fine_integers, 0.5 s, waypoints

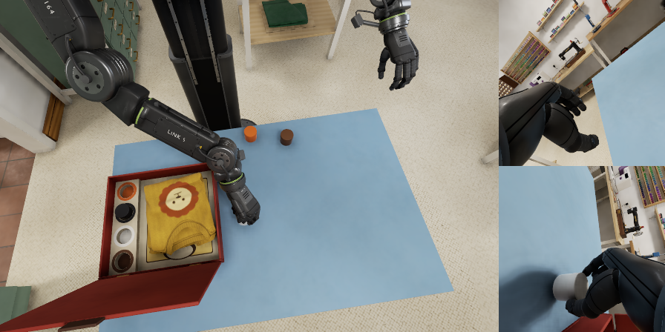R 513 90 844, 30 -29 -91, 69 72 -1, 22, tips 13 15 104, 12 62 105, 5 38 53, -9 35 48, -18 34 43. L 237 509 1002, 25 6 -97, -95 -19 -26, 40, tips 12 -13 104, 18 -66 105, 3 -66 105, -10 -66 102, -23 -68 92. Base. Camera 666 118 1529, -40 1 -91, 11 99 -4
51270,9049,84449,10171,25368,-2319,2235,1267,1500,10415,1249,6224,10530,518,3765,5312,-863,3455,4782,-1803,3449,4280,23744,50921,100242,-22703,18493,-2337,4023,1248,-1304,10448,1756,-6569,10525,328,-6604,10538,-1039,-6590,10209,-2327,-6757,9191,0,0,0

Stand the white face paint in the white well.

51281,9028,89194,10163,25367,-2325,705,1321,2806,10150,1380,4863,10239,520,3773,5304,-863,3556,4682,-1803,3549,4280,23757,50919,100243,-22696,18486,-2335,4012,1231,-1229,10458,1762,-6602,10544,292,-6658,10510,-1077,-6603,10252,-2335,-6757,9242,1,-1,-4
